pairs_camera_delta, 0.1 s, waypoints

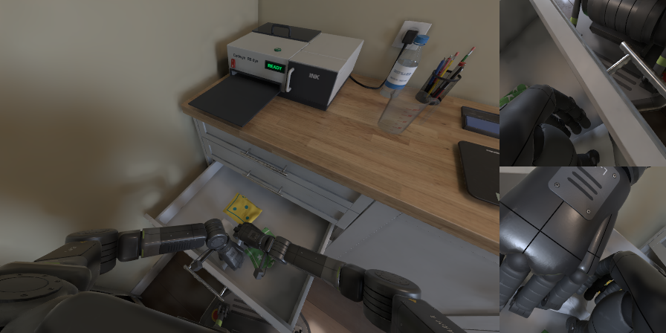R -35 313 796, -26 45 86, -78 -62 8, 29, tips 15 25 124, 21 69 125, 4 69 125, -13 69 122, -28 71 109. L -91 376 748, -26 45 86, -78 -62 8, 28, tips 15 -25 124, 21 -68 126, 4 -68 125, -13 -69 121, -27 -71 109. Base. Head 14 46. Camera 1323, -2 -63 -78

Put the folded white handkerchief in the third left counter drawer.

R: position x=+24 y=-12 z=-26 rotation rx=-0.2 ry=+0.3 rz=-0.3 grip=+1 thumb thumb_x=+0 thumb_y=+0 thumb_z=+0 index index_x=+0 index_y=+0 index_z=+0 middle middle_x=+0 middle_y=+1 middle_z=+1 ring ring_x=+0 ring_y=+0 ring_z=+0 little little_x=+0 little_y=-1 little_z=+0 | L: position x=+14 y=-13 z=-26 rotation rx=-0.4 ry=+0.7 rz=+0.2 grip=+1 thumb thumb_x=+0 thumb_y=+1 thumb_z=+1 index index_x=+0 index_y=-1 index_z=+0 middle middle_x=+0 middle_y=+0 middle_z=+0 ring ring_x=+0 ring_y=+0 ring_z=+0 | base forward=+0 left=+0 turn_left=+0.0 | head pan=-0.4 tilt=+0.3
